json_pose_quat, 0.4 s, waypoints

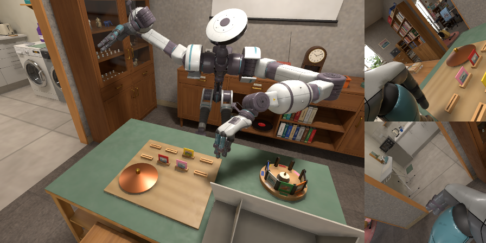R 489 -608 462, 86 -35 -37, -49 -78 -40, 119, tips 21 -14 152, 30 130 154, 6 130 155. L 850 35 117, 31 -11 -95, -70 64 -30, 5, tips 22 -40 153, 24 -76 155, 9 -54 93. Base. Camera 1464 -16 648, -83 -16 -53, -19 98 0
{"right": {"position": [0.489, -0.608, 0.462], "rotation": [0.016, -0.756, 0.334, -0.562], "gripper": 0.119, "thumb": [0.021, -0.014, 0.152], "index": [0.030, 0.130, 0.154], "middle": [0.006, 0.130, 0.155]}, "left": {"position": [0.850, 0.035, 0.117], "rotation": [0.118, -0.407, 0.899, -0.115], "gripper": 0.005, "thumb": [0.022, -0.040, 0.153], "index": [0.024, -0.076, 0.155], "middle": [0.009, -0.054, 0.093]}, "base": [0.000, 0.000, 0.000]}

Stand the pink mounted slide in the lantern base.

{"right": {"position": [0.490, -0.608, 0.462], "rotation": [0.016, -0.756, 0.334, -0.563]}, "left": {"position": [0.858, -0.060, 0.116], "rotation": [0.070, -0.602, 0.788, -0.109], "gripper": 0.006, "index": [0.023, -0.076, 0.155], "middle": [0.009, -0.055, 0.092]}}
